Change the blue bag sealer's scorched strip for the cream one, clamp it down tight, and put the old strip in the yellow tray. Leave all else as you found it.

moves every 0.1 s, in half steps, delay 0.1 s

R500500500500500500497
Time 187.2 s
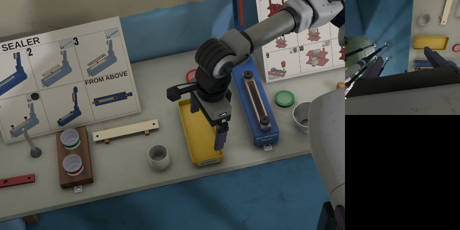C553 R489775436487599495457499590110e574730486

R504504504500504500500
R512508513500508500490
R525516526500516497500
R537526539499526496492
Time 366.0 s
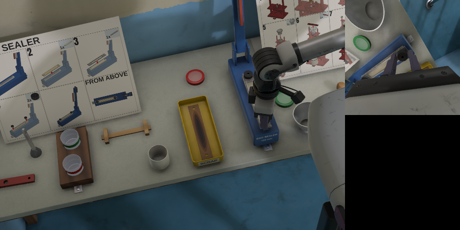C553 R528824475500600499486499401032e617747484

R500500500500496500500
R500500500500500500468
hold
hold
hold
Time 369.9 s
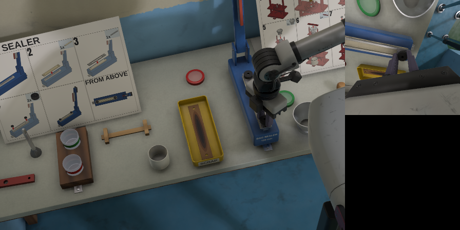C553 R528824475500600500546500411024e614737483

hold
R500500500500500500500
hold
R499500501500492500500
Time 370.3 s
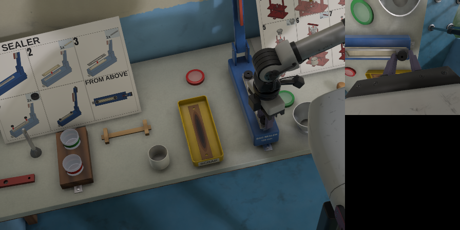C553 R528824475500600500541500409032e614737483

R500500500500454500500
R500500500500412500500
R500500500500388500500
R500500500500384500500
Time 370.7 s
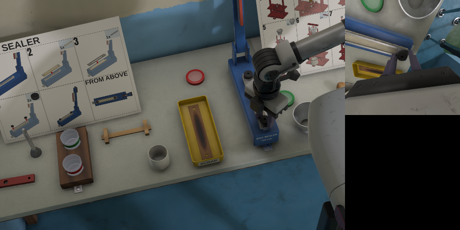C553 R528824475500600500575500433032e614738483

R501500501500384500500
R501500501501384501500
R500500500501384501500
R499500499503384500500
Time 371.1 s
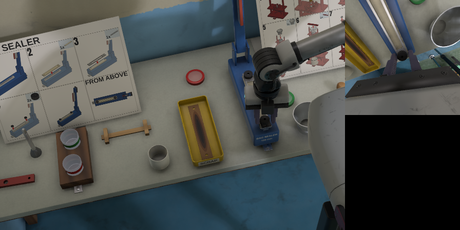C553 R528824475500600499599500510032e615740483

R499500501501384499500
R500500500501384499500
R500500500500384500500
R500500500500384500500e504518502
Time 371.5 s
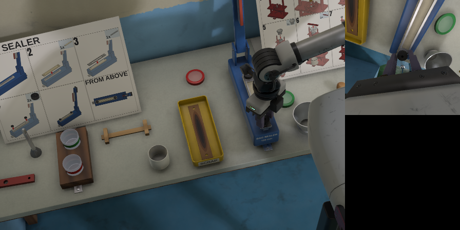C553 R528824475500600500559500581032e615741484

R500500500500384500500
R500502500500384500500
R500500500500384500500
R500500500500384500500
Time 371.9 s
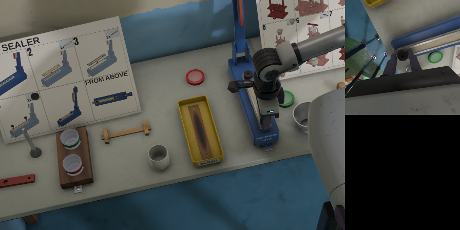C553 R528824475500600500480500598032e616744484

R500500500500384500500
R500500500500384500500
R500500500501384501500
R500500500501384501500
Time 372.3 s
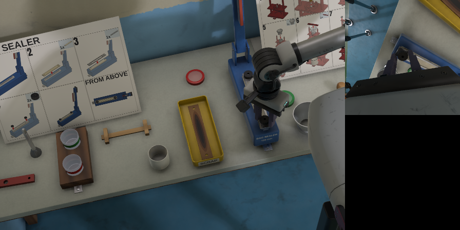C553 R528824475500600499414500551032e616745484

R500500500501384499500
R500500500501382499500
R500500500500382500500
R500500500500384500500
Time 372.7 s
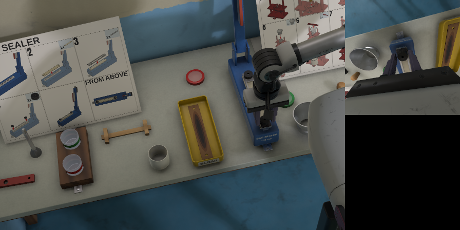C553 R528824475500600500408500460032e617746484

R500500500501384499500
R500500500501384499500
R500500500500384500500
R500500500500392500500
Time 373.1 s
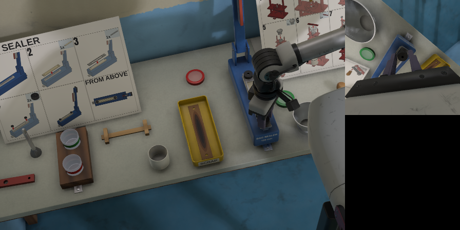C553 R528824475500600500468500405032e617747484

R500500500500430500500
hold
R500500500500496500500
R500500500500500500468
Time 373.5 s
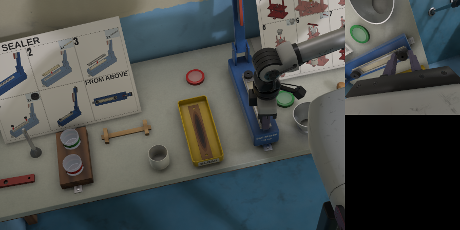C553 R528824475500600500498500400032e617747484

hold
hold
hold
hold
hold
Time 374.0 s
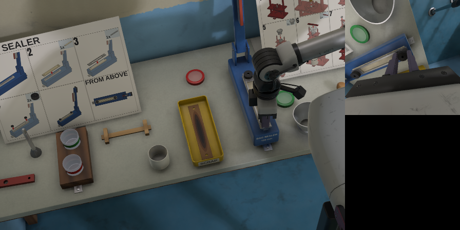C553 R528824475500600500498500400024e617747484

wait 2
R500500500500546500500
R500500500500592500500e503504500
R500500500500614500500
R500500500500616500500
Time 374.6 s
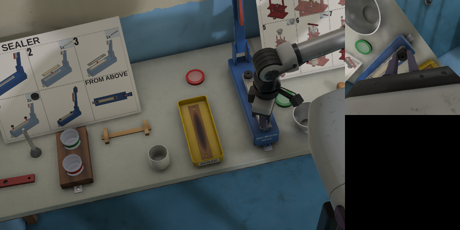C553 R528824475500600500458500409024e617747484

R500500500499618501500
R500500500499616501500
R500500500499616501500
R500500500499616501500
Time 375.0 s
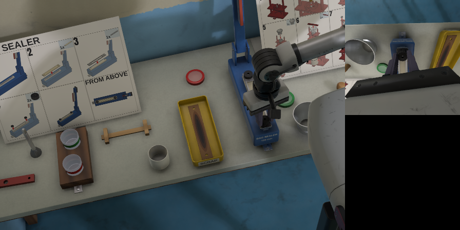C553 R528824475500600500402500480024e616746484

R500500500499616501500
R500500500499616501500
R501500501499618501500
R501500501500618500500e503500500
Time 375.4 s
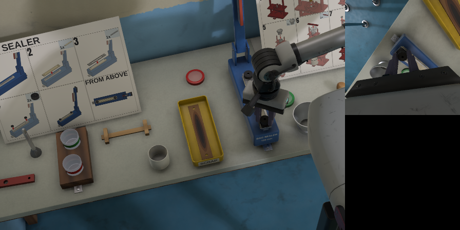C553 R528824475500600500420500560024e616744484

R503500500500616500500
R503500500500616500500
R503500500500616500500
R501500499500616500500
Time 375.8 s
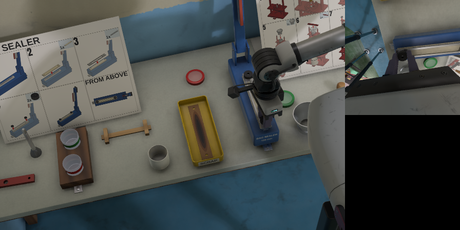C553 R528824475500600500490500600024e616744484

R501500499500616500500
R501500499500616500500
R501500499500616500500
R501500499500616500500
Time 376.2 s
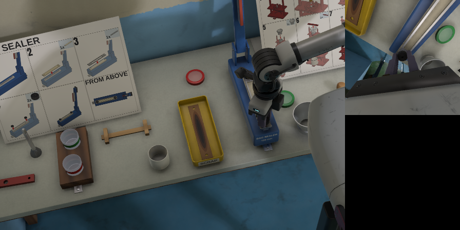C553 R528824475500600500567500574024e615742484

R501500499499616501500
R501500499499616501500
R501500499499616501500
R501500499497616500500e500500500
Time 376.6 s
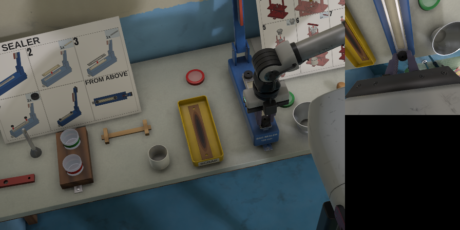C553 R528824475500600501600500500024e615739483

R501500499499616501500
R500500497499618501500
R500500497499616501500
R500500497499608501510
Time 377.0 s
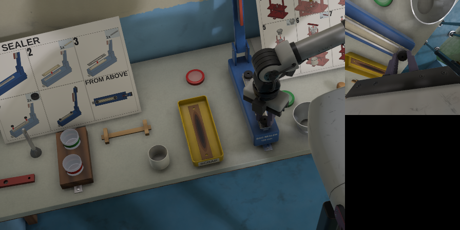C553 R528824475500600500574500433024e615739483

R501500499499570501508
R501500499500528500500
hold
R500500500
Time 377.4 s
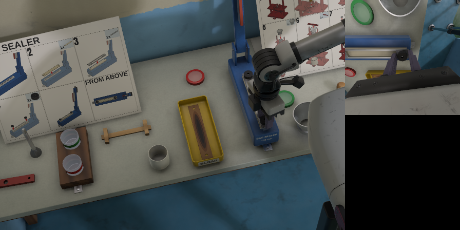C553 R528824475500600500541500409032e614737483

hold
R499500501500492500500
R500500500500458500500
R500500500500418500500
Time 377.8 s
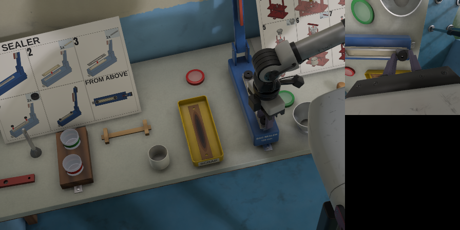C553 R528824475500600500546500411032e614737483

R500500500500398500500
R500500500500394500500
R500500500500392500500
R500500500500392500500
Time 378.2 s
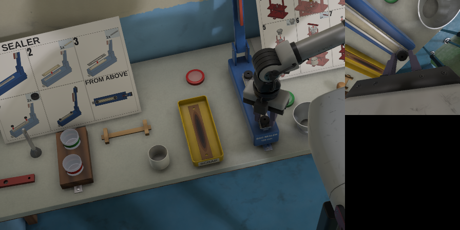C553 R528824475500600500596500472032e615739483

R500500500500394500500
R500500500501394501500
R500500500501394501500
R500500500500392500500
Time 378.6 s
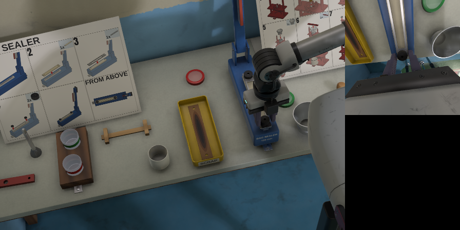C553 R528825475500600500588500547032e616741483

R500500500501392499500e501512501
R500500500501394499500
R500500500500394500500
R500500500500392500500
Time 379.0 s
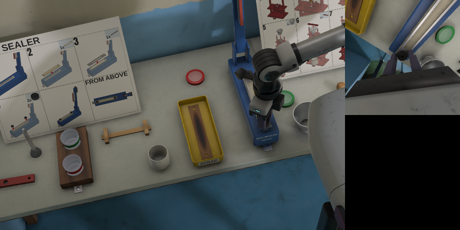C553 R528824475500600500540500592032e616743484

R500500500500392500500
R500500500500394500500
R500500500500394500500
R500500500500394500500
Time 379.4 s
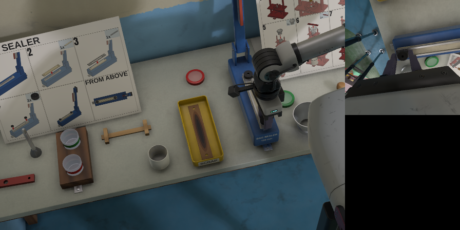C553 R528824475500600500456500590032e616744484

R500500500500392500500
R500500500500392500500
R500500500501394501500
R500500500501394501500
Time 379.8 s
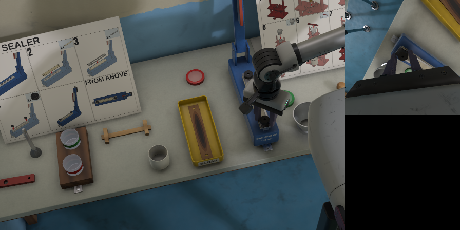C553 R528824475500600500410500543032e616745484

R500500500501392499500
R500500500501400499500
R499500501500436500500
R500500500500474500500
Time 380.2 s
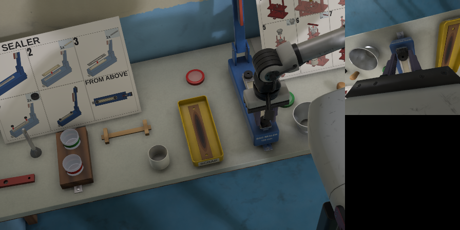C553 R528825475500600500404500473032e617746484

hold
R500500500500500500468
hold
R500500500
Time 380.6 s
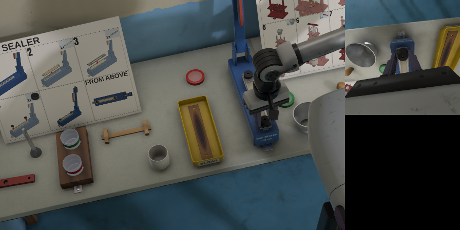C553 R528824475500600500405500468031e617746484

hold
hold
hold
R500500500500544500500
R500500500499586499500
